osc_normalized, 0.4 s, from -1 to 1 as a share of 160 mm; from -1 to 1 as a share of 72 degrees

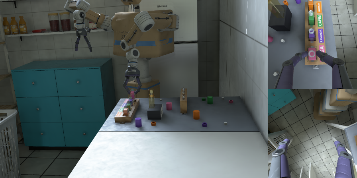R 308 -270 307, 0 0 -100, 0 100 0, 126, tips 0 -74 146, 0 74 147. L 397 220 84, 43 25 -87, 49 -87 -1, 21, tips 0 18 145, 0 -19 146. Base. Camera 1704 1317 581, -74 -61 -27, -62 78 -7

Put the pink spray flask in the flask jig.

[0.000, 0.000, 0.000, 0.000, 0.000, 0.000, -1.00, 0.000, 0.000, 0.000, 0.000, 0.000, 0.000, -0.001, 0.012, -0.007, 0.000, 0.000, 0.000, 0.90, 0.000, 0.000, 0.000, 0.000, 0.000, 0.000, 0.000, 0.000, 0.000]
